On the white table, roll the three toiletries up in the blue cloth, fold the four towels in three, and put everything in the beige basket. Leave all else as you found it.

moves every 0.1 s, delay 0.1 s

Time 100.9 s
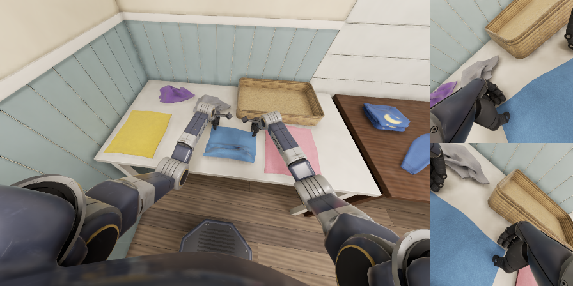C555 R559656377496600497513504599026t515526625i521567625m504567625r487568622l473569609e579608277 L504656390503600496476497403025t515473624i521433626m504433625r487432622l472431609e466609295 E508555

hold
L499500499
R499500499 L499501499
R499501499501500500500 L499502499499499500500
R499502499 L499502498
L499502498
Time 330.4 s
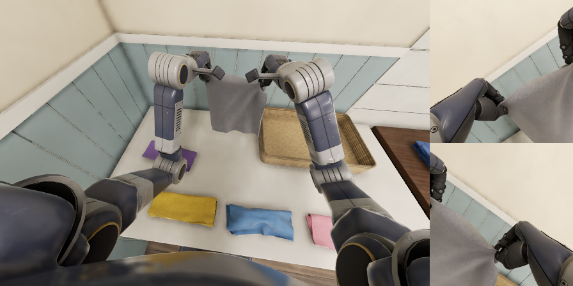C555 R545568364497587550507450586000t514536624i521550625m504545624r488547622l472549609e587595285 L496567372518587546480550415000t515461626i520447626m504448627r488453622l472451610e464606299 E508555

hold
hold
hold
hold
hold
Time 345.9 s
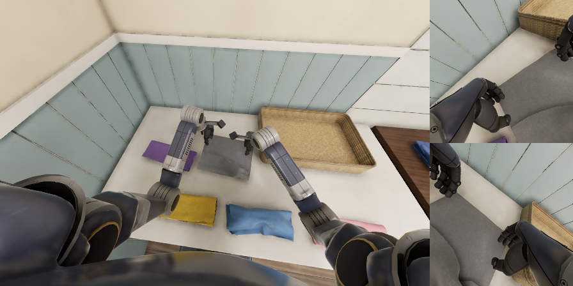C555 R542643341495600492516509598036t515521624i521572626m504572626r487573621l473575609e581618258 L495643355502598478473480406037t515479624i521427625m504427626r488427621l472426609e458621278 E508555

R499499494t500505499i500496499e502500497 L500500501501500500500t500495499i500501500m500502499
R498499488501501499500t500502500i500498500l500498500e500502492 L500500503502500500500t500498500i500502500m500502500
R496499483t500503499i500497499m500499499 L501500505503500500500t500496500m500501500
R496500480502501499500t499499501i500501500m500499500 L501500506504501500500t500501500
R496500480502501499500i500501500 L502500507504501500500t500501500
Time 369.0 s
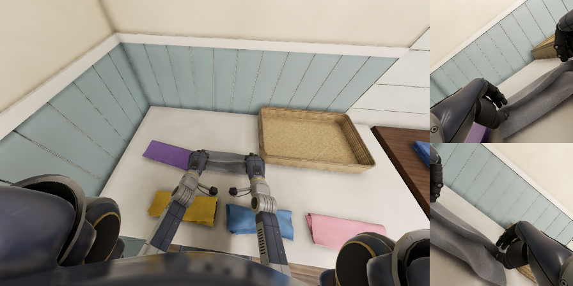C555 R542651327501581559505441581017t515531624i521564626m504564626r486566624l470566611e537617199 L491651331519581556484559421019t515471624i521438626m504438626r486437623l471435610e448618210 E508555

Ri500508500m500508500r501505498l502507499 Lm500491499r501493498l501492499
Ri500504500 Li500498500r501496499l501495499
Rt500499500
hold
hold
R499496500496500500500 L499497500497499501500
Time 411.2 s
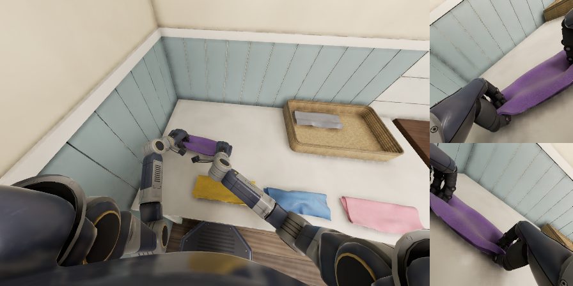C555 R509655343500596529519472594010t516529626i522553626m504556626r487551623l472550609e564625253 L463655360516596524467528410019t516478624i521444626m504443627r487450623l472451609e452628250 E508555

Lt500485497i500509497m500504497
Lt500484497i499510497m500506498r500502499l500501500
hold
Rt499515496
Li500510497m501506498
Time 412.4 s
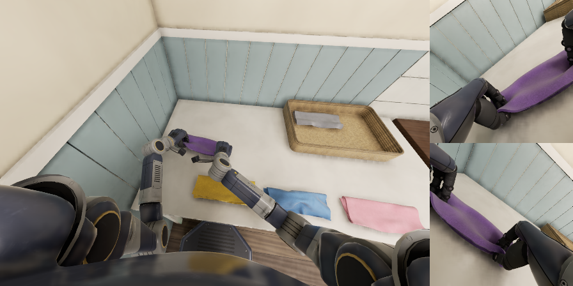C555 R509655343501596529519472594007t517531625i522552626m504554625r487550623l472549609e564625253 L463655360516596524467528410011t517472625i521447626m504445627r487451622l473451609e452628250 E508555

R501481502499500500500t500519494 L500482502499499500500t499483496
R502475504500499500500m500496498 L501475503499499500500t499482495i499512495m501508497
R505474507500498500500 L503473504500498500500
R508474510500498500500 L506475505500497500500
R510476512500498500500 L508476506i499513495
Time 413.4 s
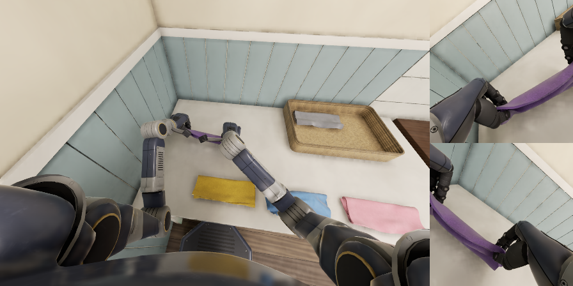C555 R517632352499596527514473595006t517532625i522552626m504553625r488549622l472549609e567620262 L469632365514596523473526407009t517471625i521448626m504447627r487452621l473451609e453627261 E508555

R517481508500499500500 L514481504501498500500
R518481508501498500500 L516481503
R519482507 L517482502500499500500
R520482506500498500500 L519482502500498500500
R522483506 L521482502500498500500
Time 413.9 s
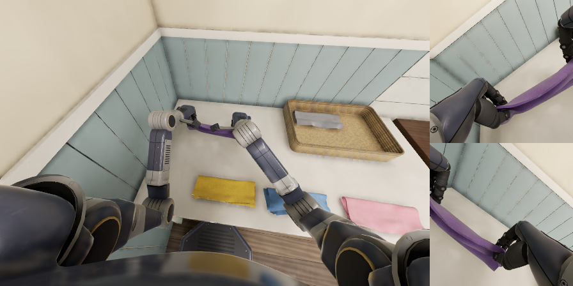C555 R528621357498596527511473596006t517532625i522552626m504553625r488549622l472549609e572617267 L479621367513596524477527407009t516471625i521448626m504447627r487452621l473451609e455625269 E508555

R523484506500499500500 L521484501500498500500
R522486504500499500500 L521486501
R520487503500499500500 L519487501500499500500
R516490502500499500500 L515490500
R511494501500499500500 L511494499
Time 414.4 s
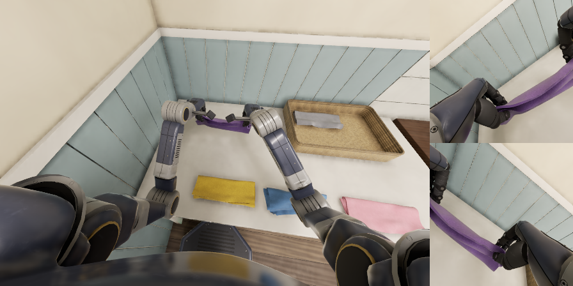C555 R538614360497596527509473596006t517532625i522552626m504553625r488549622l472549609e576615268 L489614368513596525479527406009t516471625i521448626m504447627r487452621l473451609e458622275 E508555

R506496500 L505496499
hold
hold
hold
R500500499 B500498500
B501493500
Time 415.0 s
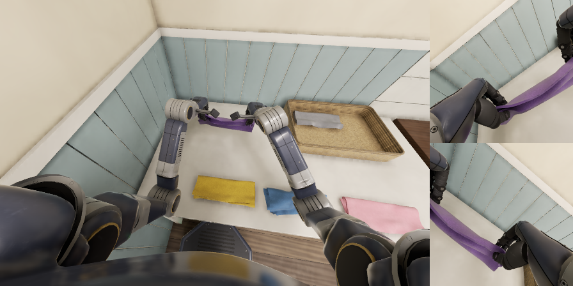C555 R540612360497596527508473596006t517532625i522552626m504553625r488549622l472549609e577615268 L492613368513596525479527406009t516471625i521448626m504447627r487452621l473451609e459622276 E508555

B503485500
B505476500
B506468500
B507462499
L502499499 B508455499
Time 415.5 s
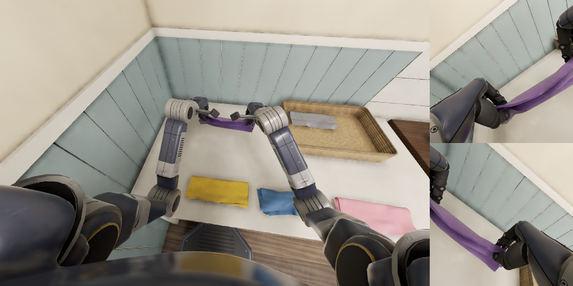C555 R541613360497596527508473596006t517532625i522552626m504553625r488549622l472549609e579615268 L492613368513596524479527406009t516471625i521448626m504447627r487452621l473451609e460622276 E508555

B509449500
B509445500
B510441499
B511437499
B512435500
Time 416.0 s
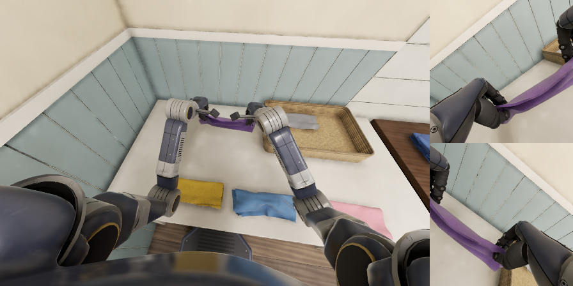C555 R540613360497596527508473596006t517532625i522552626m504553625r488549622l472549609e578615268 L492613368513596524479527406009t516471625i521448626m504447627r487452621l473451609e459622276 E508555

B512433500
B512432499
B512433499
B512435499
B511437500
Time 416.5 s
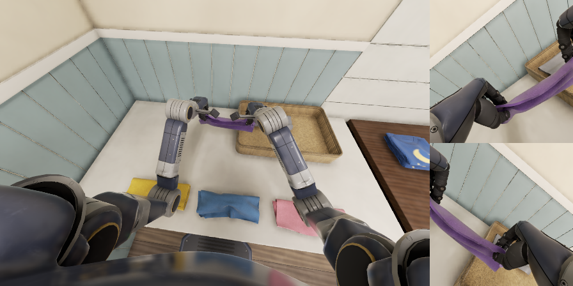C555 R540613360497596527508473596006t517532625i522552626m504553625r488549622l472549609e581615268 L491613368513596525479527406009t516471625i521448626m504447627r487452621l473451609e462622277 E508555

B510440500
B510445499
B509450499
B508455500
B507462500
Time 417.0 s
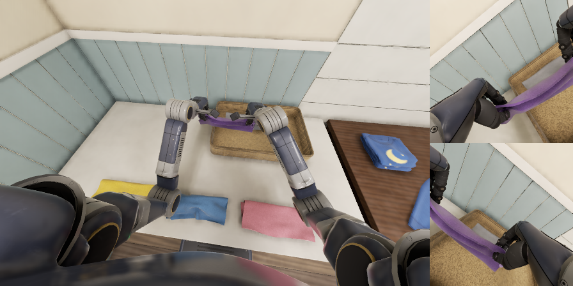C555 R540613360496596527508473596006t517532625i522552626m504553625r488549622l472549609e579615268 L491613368512596525479527406009t516471625i521448626m504447627r487452621l473451609e461622276 E508555

B506469500
B504476500
B503484500
B501492499
hold
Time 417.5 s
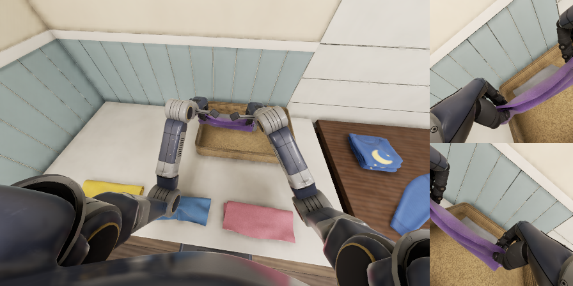C555 R540613360496596527508473596006t517532625i522552626m504553625r488549622l472549609e576615268 L491613368512596525479527406009t516471625i521448626m504447627r487452621l473451609e458622276 E508555

hold
hold
hold
hold
hold
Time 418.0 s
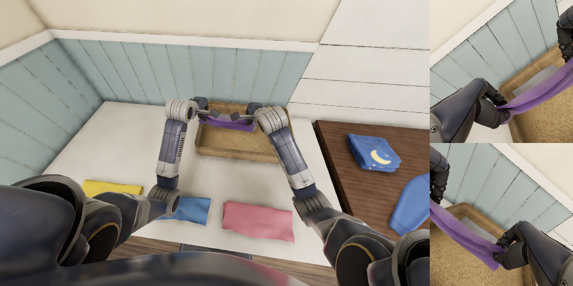C555 R540613360497596527508473596006t517532625i522552626m504553625r488549622l472549609e578615268 L492613368513596524479527406009t516471625i521448626m504447627r487452621l473451609e459622276 E508555

R505499506501500500500 L505499506
R510499514 L510499514501500500500
R515500521502500500500 L515500520502500500500
R518500525 L518500524502500500500
R519500526502499500500 L518499525503499499500
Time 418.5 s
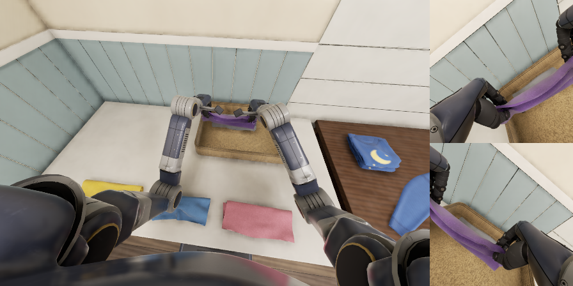C555 R544613366497596529508472596006t517532625i522552626m504553625r488549622l472549609e579613269 L496613374513596526479528406009t516471625i521448626m504447627r487452621l473451609e461620280 E508555

R517500525503499500500 L516499525
R515500525503500499500 L514500524503500499500
R512500525503500499500 L512500524
R510501525 L510500525503500500500
R509501525503500500500 L509500525
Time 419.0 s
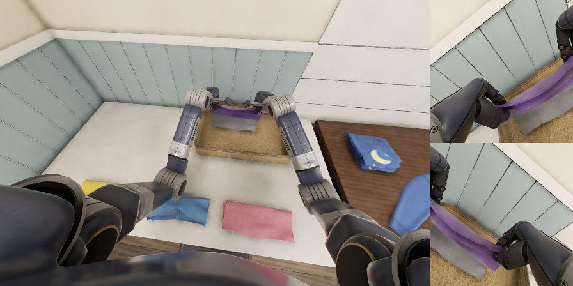C555 R553613381497595532507468595006t517532625i522552626m504553625r488549622l472549609e581609275 L505614389514595529480531407009t516471625i521448626m504447627r487452621l473451609e465614289 E508555

R506502525503500500500e502488513 L506502525503499499500t500482495
R504505526503500500500 L504504525504499499500
R504510526504500500500 L503509526504500499500
R503515526504500499500 L503514527503500499500t500482495
R503518524504500499500 L502519524504500499500
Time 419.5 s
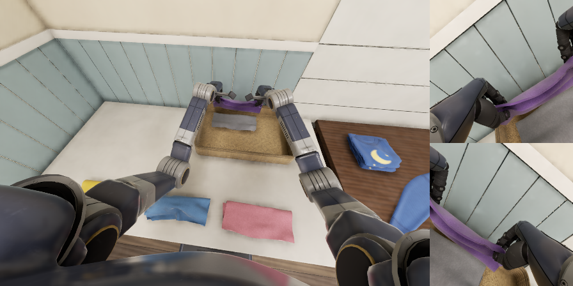C555 R558617398497593537507463593005t517532625i522552626m504553625r488549622l472549609e580602283 L509617405514593534480537409008t516470625i521448626m504447627r487452621l473451609e468606297 E508555

R502521521504500500500 L502521521504500499500
R502521515 L501521515
R501519509502500500500 L500519510502499499500
R500517504 L499517505
R499513501 L500512502501500500500
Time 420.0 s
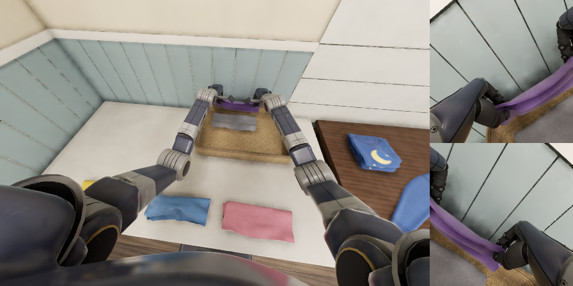C555 R559627407497591541507460591005t517533625i522553626m504553625r488549622l472549609e577600286 L511628415515591538481540410008t516470625i521448626m504447627r487452621l473451609e468604300 E508555

R499506500 L499506500
hold
R500499499
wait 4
R499499498 L499498499
hold
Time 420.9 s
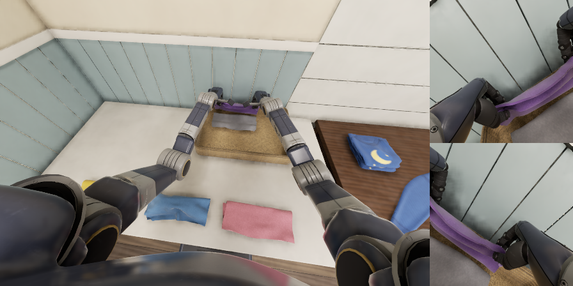C555 R559631408497591541507459591005t517533625i522553626m504553625r488549622l472549609e576600286 L511631416515591538481541411008t516470625i521448626m504447627r487452621l473451609e468603300 E508555

hold
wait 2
R499503499 L499504499
R499508499 L498509498
R499511498500499499500 L498511498
R499512497 L498512497
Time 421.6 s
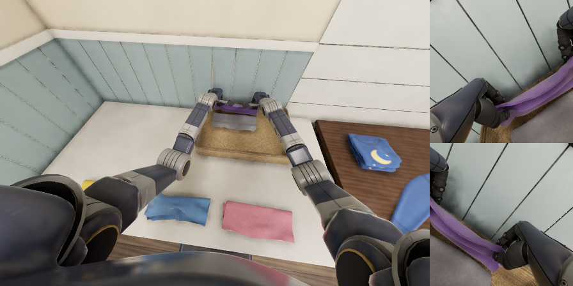C555 R559634408498591541507459591005t517533625i522553626m504553625r488549622l472549609e575601286 L510634415515591538481541411008t516470625i521448626m504447627r487452621l473451609e468604300 E508555

R499512494499500500500 L498512494499500500500
R499510490 L498511490
R498509487498500500500 L498509487498500500500
R498508485497500500500 L498508485
R498507484497500500500 L497507485498500500500
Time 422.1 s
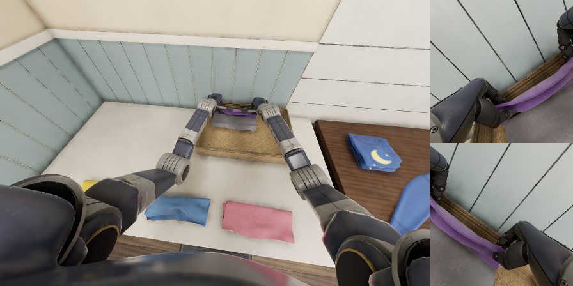C555 R558640404498592539506461592005t518533625i522553626m504553625r488549622l472549609e575604283 L509640412515592536481539410008t516470625i521448626m504447627r487452621l473451609e467607297 E508555

R498507485497500500500 L497507485496500501500
R498506486497500500500 L498505485496500501500
R498505486497500500500e504503494 L498505485497500501500
R498505486497500500500 L497505486497500501500
R498504487497500500500 L498504488497500500500
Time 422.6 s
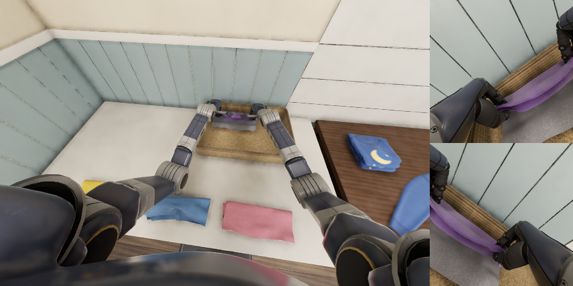C555 R557644396497594534506467594005t517532625i522552626m504553625r488549622l472549609e576608278 L508644404514594531480533408008t516470625i521448626m504447627r487452621l473451609e466612292 E508555

R498503490497500500500 L498503490498500500500
R499501493 L498501493498500500500
L499501496
R500500498
hold
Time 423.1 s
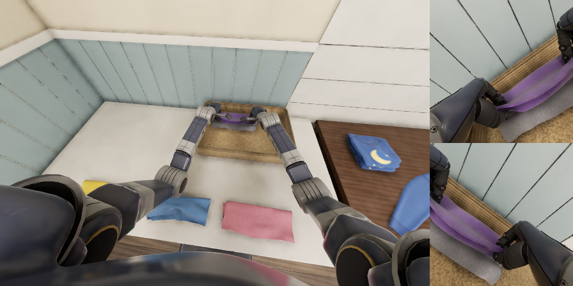C555 R556646392497595530506470595005t517532625i522552626m504553625r488549622l472549609e577610275 L508646400513595527480529406008t516471625i521448626m504447627r487452621l473451609e465614289 E508555

hold
R500499497499500500500t499517495r500498499 L499499498500500501500
R499499496498500500500t498508497i499498499m500505500r499507501l497508502 L499498496499500501500t500491497i500502499m500498498r499491502l497492502
R499499496t498491499i499518501m500519501r499520502l497524503 L499498495t499507500i501482502m500483500r499479502l496479503
R499498496499500500500t498479499i500528500m500523500r500529500l500534500 L499499496499500500500t499519499i500472500m500470500r498464501l499467500
R499499495498500500500t498476500i499528499m500524500r501527498 L499499496499500500500t499521500i499474499m500477499r500475499
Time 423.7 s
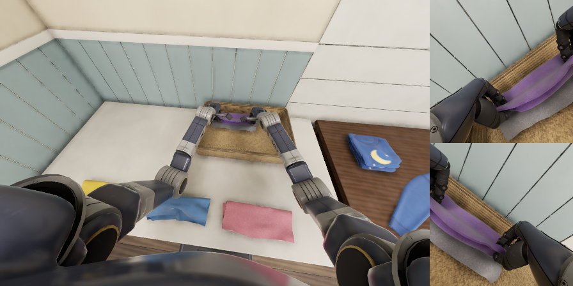C555 R556646391497596528506472596012t517531624i522557627m504560626r487557623l469559612e577610275 L507646399513596526480528406014t516471625i522443627m504441626r486443623l470442611e465614289 E508555

R499499496t499484500i499517498r501517498 L500498496498500500500i499484497m500486498r502488498l502485498
R499499496499500500500t500494500l502505498 L500499496t500505500i500492499m500495499r502495498l502493498
R499499496499500500500l501503499 L500498496499500501500
R499498496498500500500 L499499495i500499500r500497500
R499498496 L499499496499500500500l500499500
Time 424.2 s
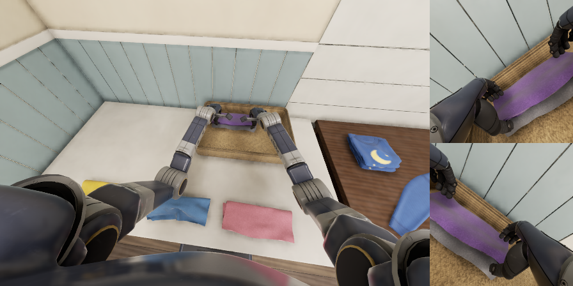C555 R556646389497597526507474596060t515509624i521584625m504584626r488584622l472586609e577610275 L507646397512596523480525405061t515491625i521416626m504416626r488416621l472414609e465614288 E508555

R499499496499500501500 L499499496498500500500
R499500495499500501500 L499498496
R499498496499500500500 L499498496499500500500
R499498496498500500500 L499499496
R499498496 L499499496499500501500
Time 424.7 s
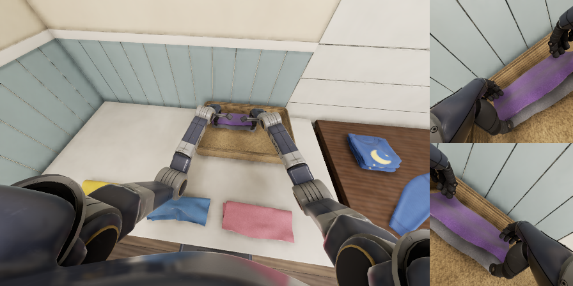C555 R556646387496597523507477597061t515509624i521585625m504584626r488584622l472587609e577611274 L507646395511597521480523405060t515491625i521416625m504416626r488415622l472413609e465615288 E508555

R500499496499500500500 L500499496498500501500
R500499496498500500500 L500499496
R499499496 L499499496499500500500
R499498496499500500500 L499499496
R499499496 L499499496499500500500
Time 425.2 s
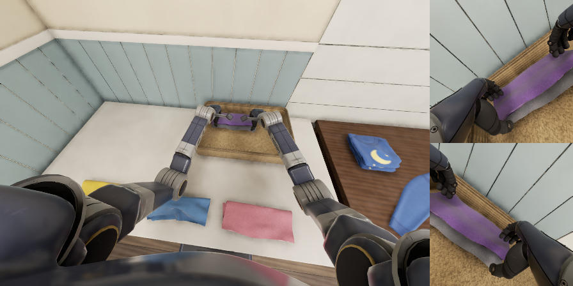C555 R555645385496598520507480598061t515509624i521585625m504584626r488584622l472587609e578611274 L507645393510598519480521404060t515491625i521416625m504416626r488415622l472413609e465615288 E508555

R499499497499500500500
hold
hold
hold
R497491497 L493490497499500500500
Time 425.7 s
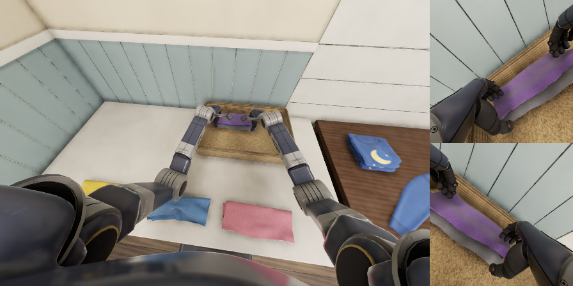C555 R555645384496598519507482598061t515509624i521585625m504584626r488584622l472587609e578611274 L506645392510598518480520404060t515491625i521416625m504416626r488415622l472413609e465615287 E508555

R494482494501500499500 L488481494
R493475488 L489475489
R494471483 L492472483499501500500
R495470477499500500500 L494470477
R496472473498500500500 L495472473499500500500
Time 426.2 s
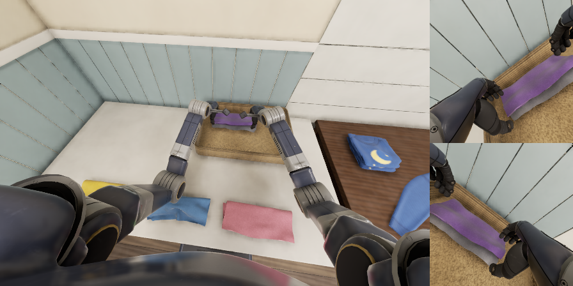C555 R552632377497598519507481598061t515509624i521585625m504584626r488584622l472587609e578612271 L502632385511598516479518404060t515491625i521416625m504416626r488415622l472413609e463617285 E508555

R496476471e505503492 L496476471498500500500
R495481469498500500500 L496480469
R494484467 L495483467498500501500
R494486466498500500500 L495486466498500501500
R495489467498500500500 L495488467498500500500
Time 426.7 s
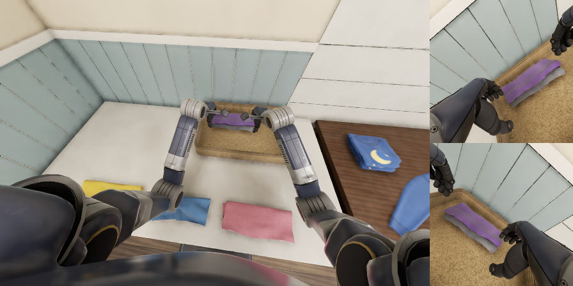C555 R550622362497598517507483598061t515509624i521585625m504584626r488584622l472587609e579615266 L499622370510598514479516404060t515491625i521416625m504416626r488415622l472413609e462620280 E508555

R495492469498500500500 L496491470498500500500
R496495475498500500500 L497495476
R496497482 L497498482498500501500
R498499491 L498499490
R499500497
